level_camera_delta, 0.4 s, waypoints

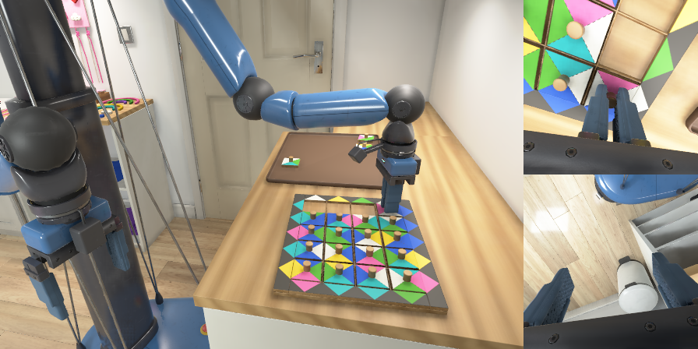R -266 346 373, 0 100 0, 49 0 87, 94. L 262 401 639, 0 100 0, 0 0 100, 12. Base. Camera 430, -2 44 90, 100 5 0

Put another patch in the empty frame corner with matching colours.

R500501500 L500502500500500500521 B500500500
